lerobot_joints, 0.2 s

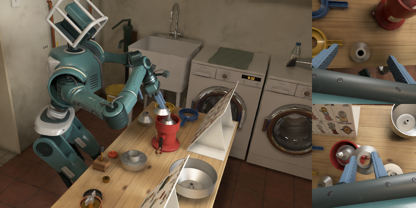R joints 89 47 -66 122 -108 103 72, 460 -186 276, 49 -5 -87, -8 -100 1, 33. L joints 66 42 -58 133 -112 96 45, 393 100 189, 35 -25 -90, -57 -82 0, 110. Torso joints 332. Base. Camera 370 -1428 914, 4 89 -46, 100 -1 7
{"right_j1.pos": 89.0, "right_j2.pos": 47.5, "right_j3.pos": -66.2, "right_j4.pos": 122.0, "right_j5.pos": -108.2, "right_j6.pos": 103.3, "right_j7.pos": 72.4, "right_grip.pos": 30, "left_j1.pos": 66.4, "left_j2.pos": 42.3, "left_j3.pos": -58.0, "left_j4.pos": 132.6, "left_j5.pos": -112.2, "left_j6.pos": 95.6, "left_j7.pos": 45.0, "left_grip.pos": 100, "t1.pos": 332.1, "forward.pos": 0.0, "left.pos": 0.0, "turn_left.pos": 0.0}

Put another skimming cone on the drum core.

{"right_j1.pos": 88.6, "right_j2.pos": 39.4, "right_j3.pos": -68.2, "right_j4.pos": 116.2, "right_j5.pos": -111.1, "right_j6.pos": 100.9, "right_j7.pos": 69.4, "right_grip.pos": 24, "left_j1.pos": 66.4, "left_j2.pos": 42.3, "left_j3.pos": -57.9, "left_j4.pos": 132.6, "left_j5.pos": -112.1, "left_j6.pos": 95.6, "left_j7.pos": 45.0, "left_grip.pos": 100, "t1.pos": 332.1, "forward.pos": -0.1, "left.pos": 0.1, "turn_left.pos": 0.0}
